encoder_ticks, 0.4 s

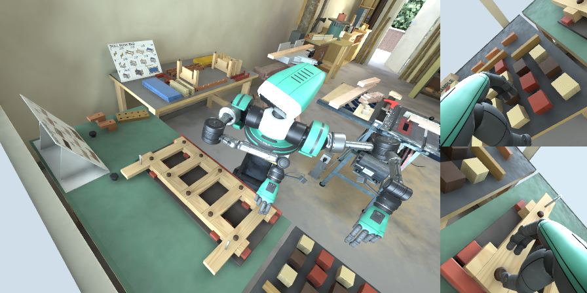R joints 109 7 -91 104 59 -94 98, 462 112 73, 0 -1 -100, 100 -3 0, 35, tips 13 19 124, 24 69 125, 7 70 125, -10 40 66, -22 39 59. L joints 55 110 -33 110 112 -57 -9, 464 436 170, 2 1 -100, -96 28 -1, 67, tips 15 -6 124, 24 -88 125, 6 -88 125, -10 -40 66, -22 -39 60. Torso joints 162. Base. Camera 1078 53 849, -72 -24 -65, -44 89 16
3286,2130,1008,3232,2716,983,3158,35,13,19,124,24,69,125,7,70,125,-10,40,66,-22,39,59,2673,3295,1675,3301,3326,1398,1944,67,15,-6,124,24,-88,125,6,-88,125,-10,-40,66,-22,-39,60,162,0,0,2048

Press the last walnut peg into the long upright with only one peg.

3285,2128,1002,3231,2708,984,3160,19,18,31,124,23,69,126,6,70,125,-10,40,66,-21,39,59,2670,3290,1681,3296,3323,1394,1945,67,15,-6,124,24,-88,125,6,-88,125,-10,-40,66,-21,-39,60,161,0,0,2048
